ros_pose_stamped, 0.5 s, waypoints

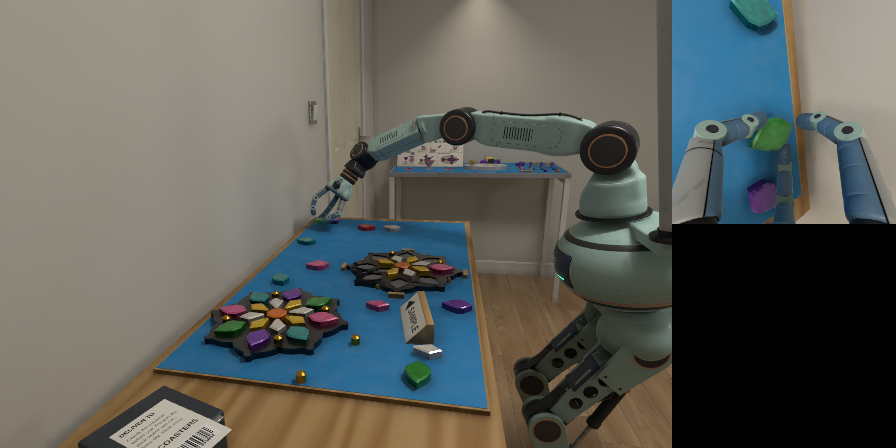R 767 -182 60, 56 31 -77, 76 -57 32, 40, tips 0 -30 146, 21 12 146, -25 16 147. Base. Camera 359 1228 433, 24 -94 -26, -97 -24 -3
pose: {position: {x: 0.7668, y: -0.1822, z: 0.0597}, orientation: {x: 0.817, y: 0.465, z: 0.340, w: 0.002}}
gripper: {position: 0.0404}
thumb: {thumb_x: 0.0000, thumb_y: -0.0300, thumb_z: 0.1463}
index: {index_x: 0.0214, index_y: 0.0123, index_z: 0.1458}
middle: {middle_x: -0.0254, middle_y: 0.0159, middle_z: 0.1467}
base: {forward: 0.0000, left: 0.0000, turn_left: 0.000}

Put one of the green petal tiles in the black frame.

pose: {position: {x: 0.6813, y: -0.1163, z: 0.0826}, orientation: {x: 0.782, y: 0.525, z: 0.335, w: -0.024}}
gripper: {position: 0.0259}
thumb: {thumb_x: 0.0000, thumb_y: -0.0274, thumb_z: 0.1457}
index: {index_x: 0.0211, index_y: 0.0119, index_z: 0.1457}
middle: {middle_x: -0.0225, middle_y: 0.0129, middle_z: 0.1459}
base: {forward: 0.0001, left: 0.0002, turn_left: 0.000}
